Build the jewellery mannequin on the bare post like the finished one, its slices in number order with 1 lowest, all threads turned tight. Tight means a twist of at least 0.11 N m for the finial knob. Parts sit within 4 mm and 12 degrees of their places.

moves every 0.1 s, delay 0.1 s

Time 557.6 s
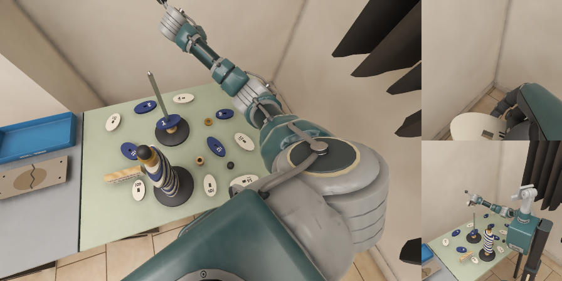C563 R476613420472588538580499560034t515513624i515580625m507545563r490542556l478542551e525593332 E466563

R458478520501488500500
R463482517501489500500
R473486512500491501500
R482490508500494501500
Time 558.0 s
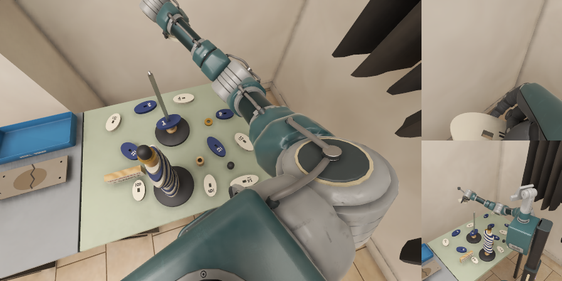C563 R461606427467588533570499571034t515513624i515580625m507545563r490542556l478542551e515585334 E466563

R491495503
R496497500501499500500
R500499498
hold
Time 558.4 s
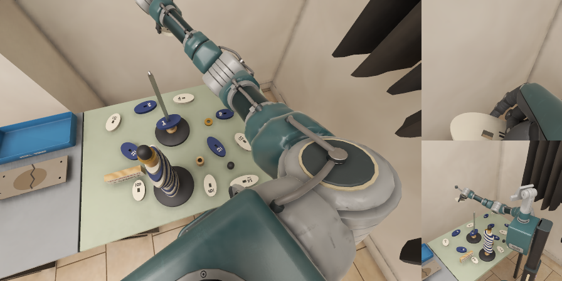C563 R455603430465588531566500575034t515513624i515580625m507545563r490542556l478542551e511580335 E466563

hold
hold
hold
R501500497
hold
